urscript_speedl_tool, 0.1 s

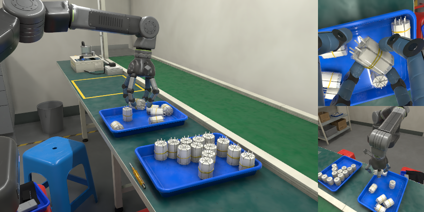R -72 316 902, -11 98 -18, -85 0 52, 70, tips 0 -43 147, 25 0 148, 0 42 147, -24 0 148. Camera 427, 0 35 94, 100 0 0

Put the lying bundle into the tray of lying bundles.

speedl(in_tool([-0.043, 0.053, -0.006, 0.00, -0.02, -0.07]), a=5)
rq_move(136)
set_thumb([0.000, 0.000, 0.000])
set_index([0.000, 0.000, 0.000])
set_middle([0.000, 0.000, 0.000])
set_ring([0.000, 0.000, 0.000])
